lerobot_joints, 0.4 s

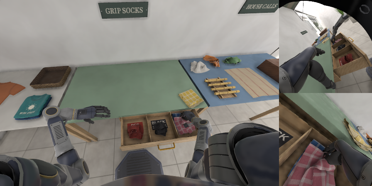R joints -62 -11 102 70 54 -46 -67, 389 -434 698, 12 0 -99, 99 0 12, 0, tips 17 58 118, 23 71 129, 4 66 126, -13 64 122, -27 66 110. L joints 57 15 -28 91 73 -115 -86, 370 209 918, 6 -42 -91, -11 90 -42, 96, tips 15 18 120, 21 -108 123, 4 -112 122, -12 -113 118, -28 -110 98. Torso joints 637. Base. Camera 107 -9 1491, 61 -7 -79, -12 -99 0
{"right_j1.pos": -62.2, "right_j2.pos": -11.5, "right_j3.pos": 102.2, "right_j4.pos": 69.6, "right_j5.pos": 53.8, "right_j6.pos": -46.1, "right_j7.pos": -66.8, "right_grip.pos": 0, "right_thumb_x.pos": 16.6, "right_thumb_y.pos": 57.9, "right_thumb_z.pos": 118.2, "right_index_x.pos": 22.8, "right_index_y.pos": 71.1, "right_index_z.pos": 129.2, "right_middle_x.pos": 3.9, "right_middle_y.pos": 66.4, "right_middle_z.pos": 126.5, "right_ring_x.pos": -12.8, "right_ring_y.pos": 64.0, "right_ring_z.pos": 121.6, "right_little_x.pos": -27.0, "right_little_y.pos": 66.2, "right_little_z.pos": 109.5, "left_j1.pos": 57.4, "left_j2.pos": 15.4, "left_j3.pos": -28.3, "left_j4.pos": 91.2, "left_j5.pos": 72.9, "left_j6.pos": -114.8, "left_j7.pos": -86.4, "left_grip.pos": 100, "left_thumb_x.pos": 14.7, "left_thumb_y.pos": 18.3, "left_thumb_z.pos": 119.8, "left_index_x.pos": 20.7, "left_index_y.pos": -107.7, "left_index_z.pos": 123.3, "left_middle_x.pos": 3.7, "left_middle_y.pos": -112.3, "left_middle_z.pos": 121.9, "left_ring_x.pos": -12.4, "left_ring_y.pos": -112.5, "left_ring_z.pos": 118.4, "left_little_x.pos": -27.9, "left_little_y.pos": -109.6, "left_little_z.pos": 98.0, "t1.pos": 636.9, "forward.pos": 0.0, "left.pos": 0.0, "turn_left.pos": 0.0}

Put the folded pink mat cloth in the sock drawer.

{"right_j1.pos": -62.1, "right_j2.pos": -10.9, "right_j3.pos": 103.0, "right_j4.pos": 65.5, "right_j5.pos": 63.7, "right_j6.pos": -42.8, "right_j7.pos": -77.4, "right_grip.pos": 0, "right_thumb_x.pos": 19.5, "right_thumb_y.pos": 73.8, "right_thumb_z.pos": 107.7, "right_index_x.pos": 21.1, "right_index_y.pos": 56.9, "right_index_z.pos": 126.7, "right_middle_x.pos": 4.4, "right_middle_y.pos": 62.6, "right_middle_z.pos": 125.1, "right_ring_x.pos": -12.8, "right_ring_y.pos": 63.4, "right_ring_z.pos": 121.7, "right_little_x.pos": -27.0, "right_little_y.pos": 66.2, "right_little_z.pos": 109.5, "left_j1.pos": 57.4, "left_j2.pos": 15.4, "left_j3.pos": -28.3, "left_j4.pos": 91.2, "left_j5.pos": 72.9, "left_j6.pos": -114.8, "left_j7.pos": -86.4, "left_grip.pos": 100, "left_thumb_x.pos": 14.6, "left_thumb_y.pos": 18.6, "left_thumb_z.pos": 119.4, "left_index_x.pos": 21.0, "left_index_y.pos": -112.0, "left_index_z.pos": 120.4, "left_middle_x.pos": 3.7, "left_middle_y.pos": -112.4, "left_middle_z.pos": 121.9, "left_ring_x.pos": -12.4, "left_ring_y.pos": -113.0, "left_ring_z.pos": 118.6, "left_little_x.pos": -27.8, "left_little_y.pos": -109.7, "left_little_z.pos": 97.9, "t1.pos": 637.0, "forward.pos": 0.1, "left.pos": 0.0, "turn_left.pos": 0.0}
